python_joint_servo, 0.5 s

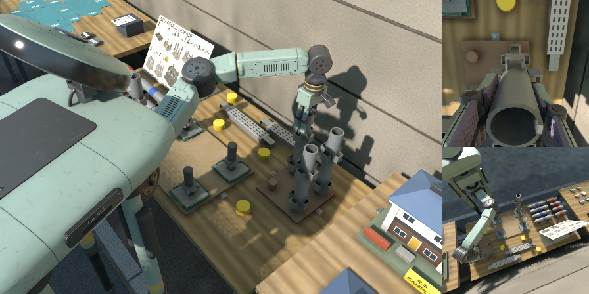R joints -9 109 90 68 72 97 48, 773 -275 947, 0 0 -100, 95 -31 0, 41. Torso joints 602. Base. Camera -206 -552 1770, 61 39 -69, 54 -84 0
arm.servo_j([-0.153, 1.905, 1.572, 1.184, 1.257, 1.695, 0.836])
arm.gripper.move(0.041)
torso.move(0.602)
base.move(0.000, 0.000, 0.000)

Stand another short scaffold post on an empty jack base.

arm.servo_j([-0.138, 1.979, 1.530, 1.097, 1.218, 1.787, 0.881])
arm.gripper.move(0.032)
